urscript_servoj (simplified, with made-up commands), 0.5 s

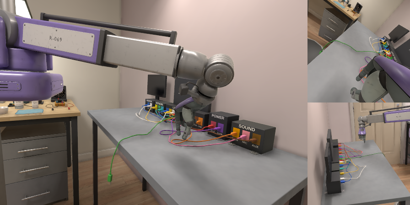R joints 36 81 180 29 -105 -125, 552 -274 77, -3 1 -100, -2 100 1, 5, tips 15 30 122, 16 65 122, 6 36 87, -9 31 79, -19 33 71. Torso joints 682. Base. Camera 285 -716 248, 35 93 -14, 94 -34 5
servoj([0.6333, 1.4102, 0.180, 0.5032, -1.8340, -2.1900])
rq_move(241)
set_thumb([0.015, 0.030, 0.122])
set_index([0.016, 0.065, 0.122])
set_middle([0.006, 0.036, 0.087])
set_ring([-0.009, 0.031, 0.079])
set_little([-0.019, 0.033, 0.071])
set_torso([0.682])
set_base([0.000, 0.000, 0.0000])

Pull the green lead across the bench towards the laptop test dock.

servoj([0.6439, 1.3896, 0.198, 0.3655, -1.9208, -2.5151])
set_index([0.015, 0.065, 0.122])
set_ring([-0.008, 0.031, 0.078])
set_little([-0.018, 0.033, 0.071])
set_base([0.000, 0.000, 0.0003])
